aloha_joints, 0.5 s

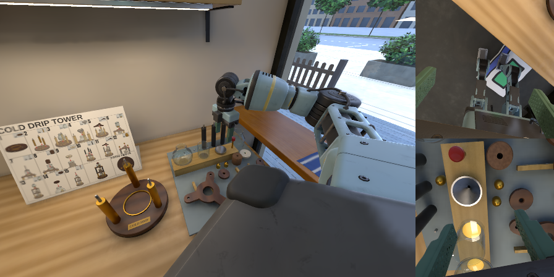R joints 103 82 -74 102 -90 95 -52, 432 -500 180, 0 1 -100, -95 31 0, 69. L joints 133 37 -62 119 125 -114 93, 329 159 404, 0 0 -100, 0 -100 0, 110. Torso joints 432. Base. Head -50 38. Camera 156 -66 555, 51 -60 -62, -77 -64 0
[2.314, 0.654, -1.090, 2.071, 2.177, -1.995, 1.618, 1.00, 1.794, 1.423, -1.293, 1.775, -1.574, 1.661, -0.906, 0.62, 0.432, 0.000, 0.000, 0.000, -0.874, 0.663]

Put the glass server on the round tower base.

[2.309, 0.655, -1.092, 2.072, 2.174, -1.993, 1.617, 1.00, 1.760, 1.452, -1.336, 1.505, -1.593, 1.581, -1.569, 0.62, 0.433, 0.000, 0.000, 0.000, -0.874, 0.661]
